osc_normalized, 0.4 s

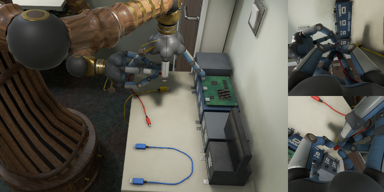R 679 39 98, 1 0 -100, -27 96 0, 24, tips 0 -22 162, 136 0 165, 0 22 163, -138 0 164. L 642 31 106, 96 25 -6, 11 -61 -78, 1, tips 0 11 179, 12 0 178, 0 -9 178, -9 0 178. Camera 834 -668 679, -23 69 -69, 95 31 0

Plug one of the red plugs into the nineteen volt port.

[0.054, 0.016, 0.026, 0.000, 0.000, 0.000, 0.75, 0.000, 0.000, 0.000, 0.036, 0.000, -0.027, 0.000, 0.000, 0.000, -0.016, 0.000, -0.012, 0.000, 0.000, 0.000, 0.000, 0.000, 0.000, 1.00, 0.000, 0.000, 0.000, 0.000, 0.000, 0.000, 0.000, 0.000, 0.000, 0.000, 0.000, 0.000]
